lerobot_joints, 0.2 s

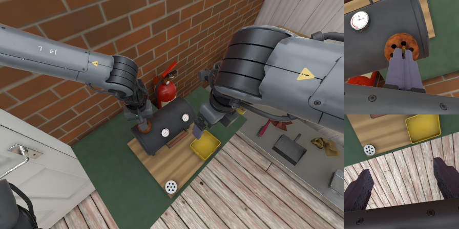R joints 136 4 -119 97 -57 42 -59, 453 17 404, 1 3 -100, 89 -46 -1, 94. L joints -45 140 35 122 -54 17 -162, 421 265 263, 0 0 -100, -60 80 0, 3. Torso joints 559. Base. Camera 221 30 797, 47 23 -85, 44 -90 0
{"right_j1.pos": 135.5, "right_j2.pos": 4.3, "right_j3.pos": -118.7, "right_j4.pos": 96.6, "right_j5.pos": -57.5, "right_j6.pos": 41.8, "right_j7.pos": -58.9, "right_grip.pos": 100, "left_j1.pos": -45.0, "left_j2.pos": 140.1, "left_j3.pos": 35.0, "left_j4.pos": 122.0, "left_j5.pos": -54.3, "left_j6.pos": 16.9, "left_j7.pos": -161.7, "left_grip.pos": 3, "t1.pos": 558.8, "forward.pos": 0.0, "left.pos": 0.0, "turn_left.pos": 0.0}

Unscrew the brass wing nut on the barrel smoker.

{"right_j1.pos": 135.5, "right_j2.pos": 4.3, "right_j3.pos": -118.7, "right_j4.pos": 96.6, "right_j5.pos": -57.5, "right_j6.pos": 41.8, "right_j7.pos": -58.9, "right_grip.pos": 100, "left_j1.pos": -45.9, "left_j2.pos": 139.3, "left_j3.pos": 36.4, "left_j4.pos": 121.9, "left_j5.pos": -55.7, "left_j6.pos": 16.5, "left_j7.pos": -141.6, "left_grip.pos": 0, "t1.pos": 558.7, "forward.pos": -0.2, "left.pos": 0.0, "turn_left.pos": 0.0}
